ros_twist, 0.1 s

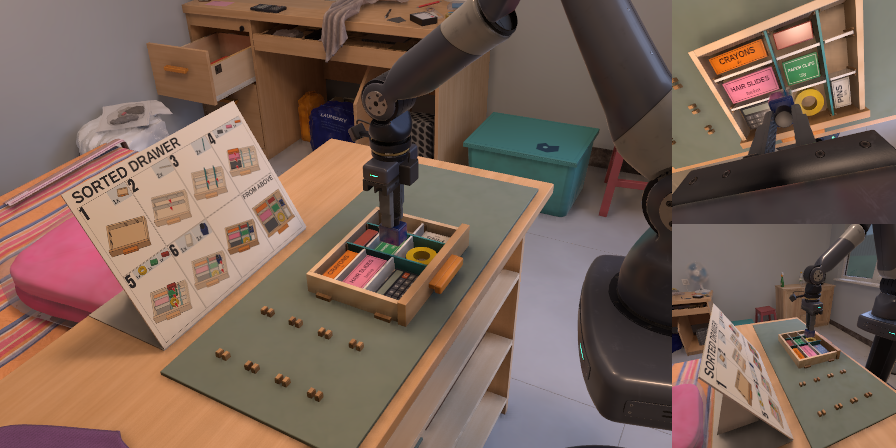R 489 -161 132, 0 1 -100, -31 -95 -1, 23. Base. Camera 284 801 741, 26 -81 -53, -96 -26 -7

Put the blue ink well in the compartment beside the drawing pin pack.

twist: {linear: {x: -0.006, y: -0.267, z: -0.012}, angular: {x: 0.00, y: 0.02, z: 0.04}}
gripper: {position: 0.017}
cmd_vel: {linear: {x: 0.000, y: 0.000}, angular: {z: 0.00}}
